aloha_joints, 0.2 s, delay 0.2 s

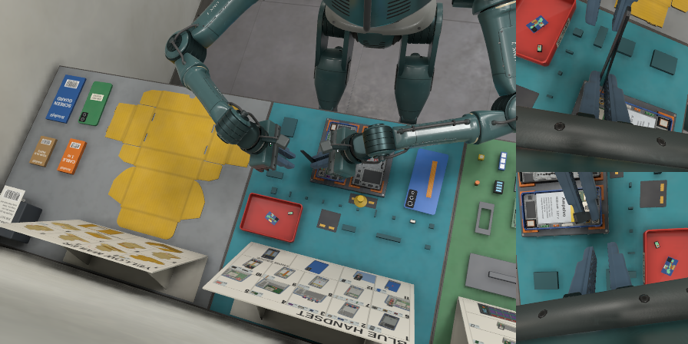R joints 63 45 -59 100 -87 84 -49, 464 -138 133, -4 46 -88, 99 12 2, 16. L joints 61 25 -73 100 77 -55 -18, 445 -75 100, 8 -70 -71, -99 -11 0, 8. Torso joints 377. Base. Camera 830 98 1178, -28 -27 -92, -24 95 -20
[1.060, 0.435, -1.269, 1.741, 1.346, -0.957, -0.307, 0.07, 1.093, 0.790, -1.033, 1.741, -1.517, 1.467, -0.847, 0.14, 0.377, 0.000, 0.000, 0.000]

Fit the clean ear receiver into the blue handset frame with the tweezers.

[1.125, 0.221, -1.254, 1.340, 1.378, -0.926, -0.399, 0.06, 1.333, 0.581, -1.116, 1.300, -1.605, 1.705, -1.120, 0.14, 0.377, 0.000, 0.000, 0.000]
